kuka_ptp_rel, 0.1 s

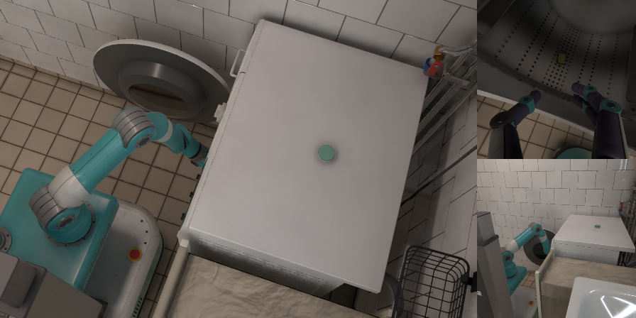R joints 34 56 105 86 -37 46, 389 -359 419, 5 -64 -76, -89 -38 26, 40, tips 0 -28 122, 10 26 123, -10 27 123. Torso joints 176. Camera -184 -498 2067, 36 6 -93, 31 -95 6

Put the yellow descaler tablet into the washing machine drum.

PTP_REL {A1 -2.22, A2 -3.74, A3 4.84, A4 -0.10, A5 -0.41, A6 2.44}
GRIP(40.4)
